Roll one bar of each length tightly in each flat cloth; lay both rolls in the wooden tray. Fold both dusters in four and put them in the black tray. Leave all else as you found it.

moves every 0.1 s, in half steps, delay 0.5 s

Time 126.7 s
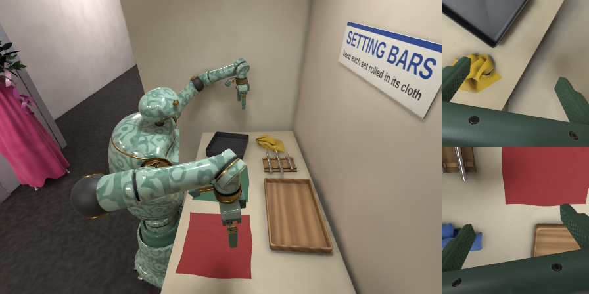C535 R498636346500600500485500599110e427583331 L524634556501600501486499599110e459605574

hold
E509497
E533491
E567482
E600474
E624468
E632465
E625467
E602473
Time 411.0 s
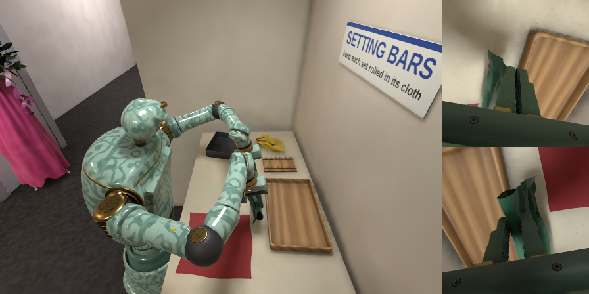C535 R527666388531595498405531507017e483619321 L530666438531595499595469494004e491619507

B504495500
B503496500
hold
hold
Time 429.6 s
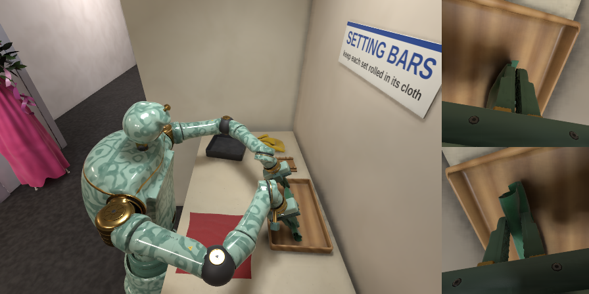C535 R560682378552585498415552510016e489637320 L566682428552585497585448490004e499633491

R504502500501500510500 L502504500499502508500
R506502500501500508500 L504504498501500508500
R506502500501500508500 L508502499501500510500
R506502499501500508500 L508502499501500510500
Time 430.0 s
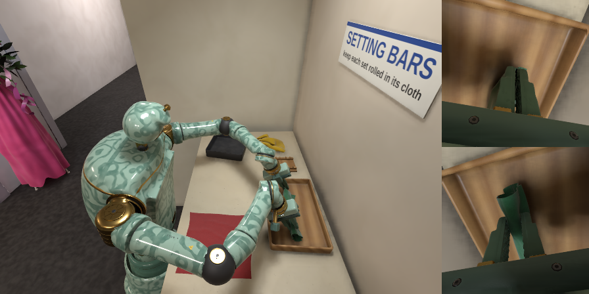C535 R559684378548588498413548510016e490637321 L566684428548588498587452490004e500634490

R506502499501500508500 L506502499499500508500
R506502500499500508500 L506502500499500508500
R506502500499500510500 L506502500501500510500
R506502500501500510500 L506502500501500510500
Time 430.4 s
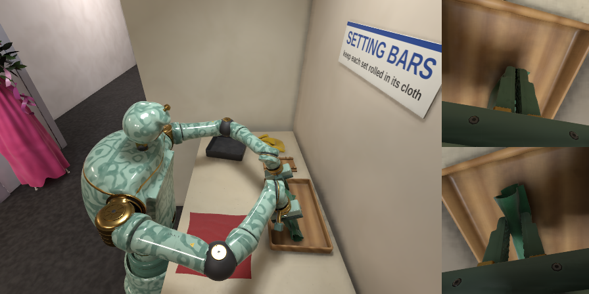C535 R560685378543590498410542510016e491637323 L566685428543590498590457490004e500634488

R506502499501500508500 L506502499501500508500
R506502499499500508500 L506504499501500508500
R506502500499500510500 L506504500501500508500
R506502500499500510500 L506504500499500510500
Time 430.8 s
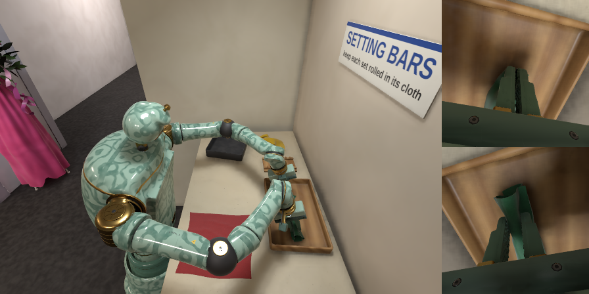C535 R562686378537593498408537511016e492637326 L568686428537593498592463490004e501633484

R506504499501500508500 L508504501499500510500
R506504499501500508500 L506504499501500508500
R506506499499500510500 L506504500501500508500
R506504500499500508500 L506504500501500508500
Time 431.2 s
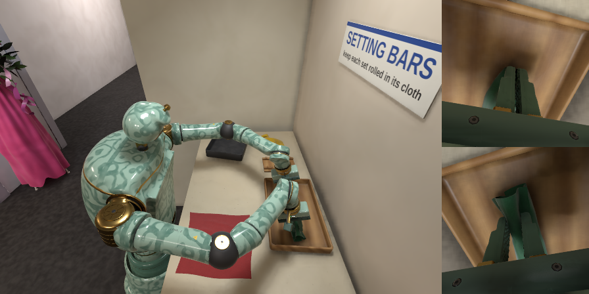C535 R563687378530595499405530511016e493637330 L570687428530595499595470489004e502633479

R506506500499500508500 L506504500501500510500
R506508499501500510500 L504506498501500510500
R506510499501498510500 L504506498501500508500
hold
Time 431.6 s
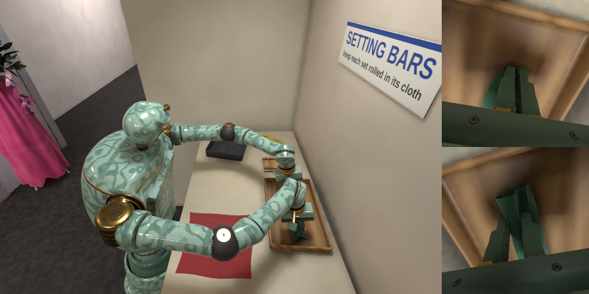C535 R565688378522598499403522511017e494636337 L572688428523597499597477489004e502633472

hold
L500498500500500500500
hold
hold
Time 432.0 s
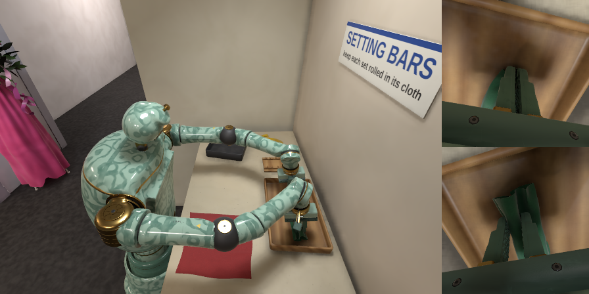C535 R566688378516599499402516511017e495636342 L573689428516599499598484489004e502633466

R498498500
hold
hold
hold
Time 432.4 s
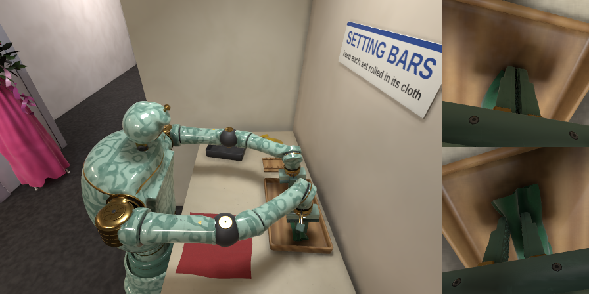C535 R567690378514599500402514511016e495636345 L573690428514599499598486489004e502633463

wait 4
R498498500500500500504 L498500500500500500510
L498500500500500500505
R498500502
L498498502500500500496
hold
L500498500500500500503
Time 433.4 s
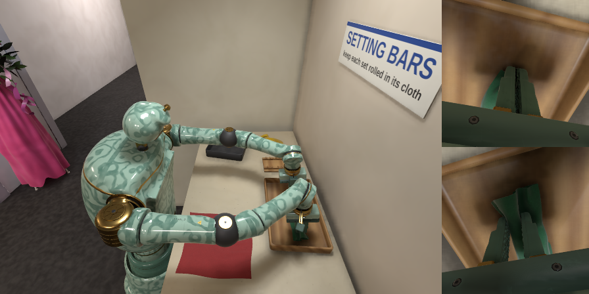C535 R567689378514599500402514511016e495636344 L573690428514599499598486489009e502633463

R498500500500500500510 L500498500500500500508
R498498500500500500507
hold
hold
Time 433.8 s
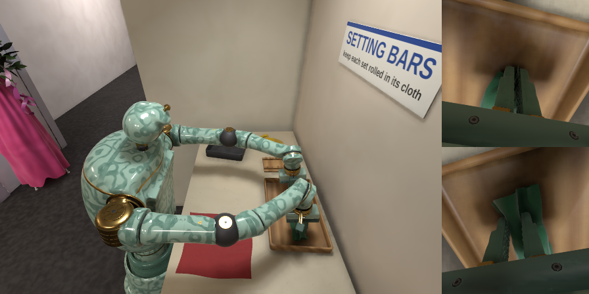C535 R567690378514599500402514511017e495636345 L573690428514599499598486489005e502633463

hold
hold
hold
hold
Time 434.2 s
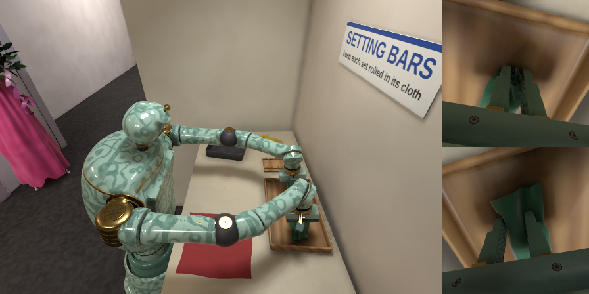C535 R567690378514599500402514511024e495636344 L573690428514599499598486489013e502633463

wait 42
R498498500500500500508 L498498500500500500511
hold
R498496500 L496496500
R498494502
L498496502
R498498500
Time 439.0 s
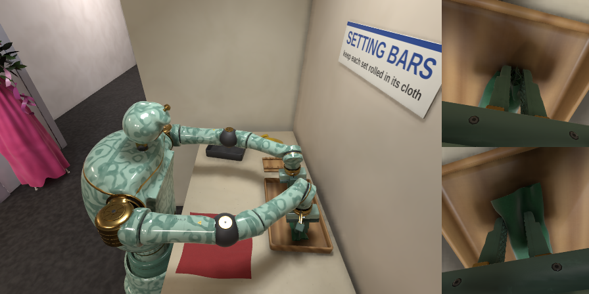C535 R567690378514599500402514511024e495636344 L573690428514599499598486489013e502633463

hold
hold
hold
hold
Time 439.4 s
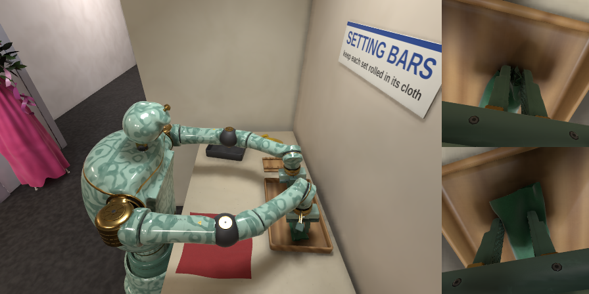C535 R567689378514599500402514511032e495636344 L573689428514599499598486489024e502633464

R498488500 L498486500
R496476502 L496476500500500500505
R494468501 L494468500
R492470501500500500503 L492468501500500500503
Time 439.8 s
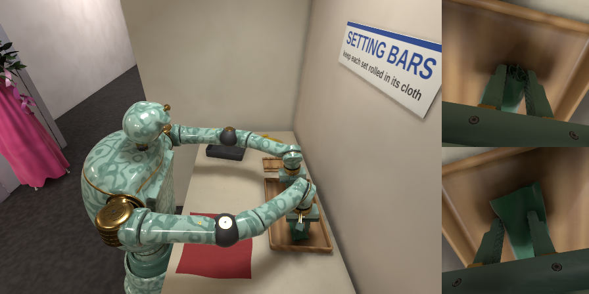C535 R567689378514599500402514511032e495636344 L573689428514599499598486489024e502633464

R492472499 L492470501
R492472499 L490472501
R488474501 L486474501
R482476503 L482476501
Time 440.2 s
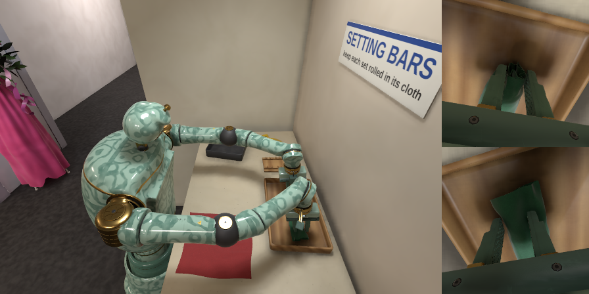C535 R566686378514599499402514511032e495634343 L573686428514599499598486489029e502631465

R480478500 L480478500
R480478500 L478478500500500500503
R480480502 L478480502
R482480503 L480480502
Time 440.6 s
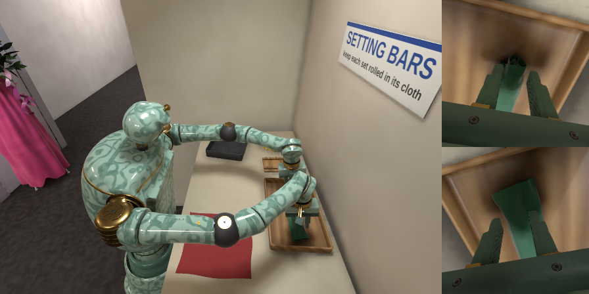C535 R565681378514599499402514511035e495632342 L571681428514599499598486489032e502628467

R488488501 L486486501
hold
R498500500 L498500500
hold
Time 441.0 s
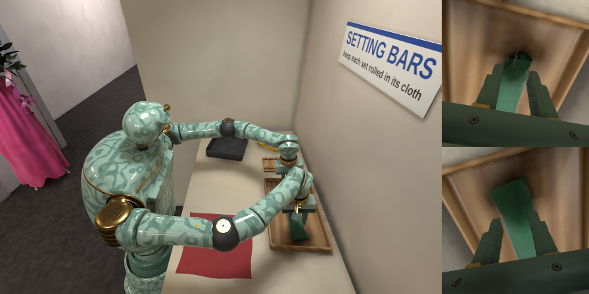C535 R561676378514599499402514511035e494630337 L567676428514599499598486489032e502625473

hold
hold
hold
B496495500
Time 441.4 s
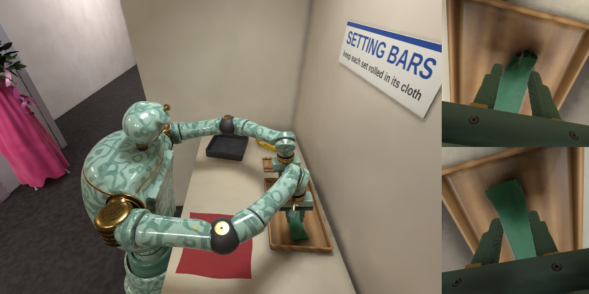C535 R559674378514599499402514511035e494629335 L565674428514599499598486489035e502624476

B489488500
B480479500
B474472500
B469466501
B465462501
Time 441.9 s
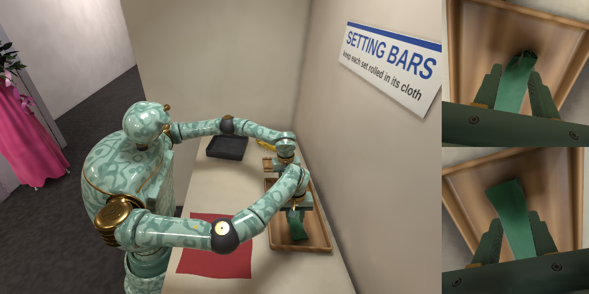C535 R559674378514599499402514511035e494629335 L565674428514599499598486489035e502624476

B463460501
B464461500
B467464500
B471469500
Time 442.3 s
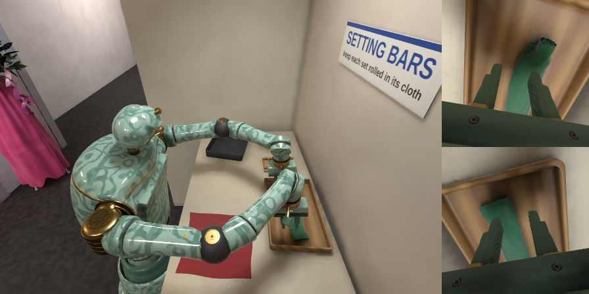C535 R551674371514599499402514511035e486629328 L557674421514599499598486489035e494624468

B478476500
B486484500
B493493500
hold
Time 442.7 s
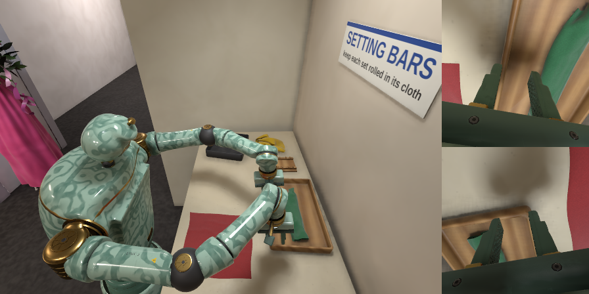C535 R535674356514599499402514511035e470629312 L541674406514599499598486489035e478624453

hold
hold
hold
hold
